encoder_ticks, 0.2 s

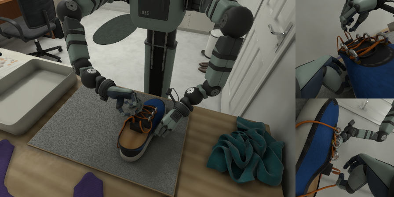R joints 87 16 49 67 -35 -20 -143, 610 84 144, 70 59 -40, -52 81 27, 7, tips 15 25 91, 15 53 92, 5 37 62, -8 34 55. L joints 99 23 4 92 -50 32 -42, 577 158 35, 33 -47 -82, -89 11 -43, 7, tips 14 -25 91, 15 -53 92, 6 -36 62, -8 -34 55. Torso joints 742. Base. Camera 939 224 582, -68 -19 -71, -30 95 3
3040,2225,2610,2814,1653,1822,426,7,15,25,91,15,53,92,5,37,62,-8,34,55,3171,2304,2097,3093,1475,2412,1574,7,14,-25,91,15,-53,92,6,-36,62,-8,-34,55,742,0,0,2048

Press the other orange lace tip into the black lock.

3040,2225,2610,2815,1652,1822,426,7,14,25,91,15,53,92,5,36,62,-8,34,54,3171,2301,2101,3094,1478,2416,1576,6,17,-26,91,15,-53,92,6,-36,61,-8,-34,55,742,0,0,2048
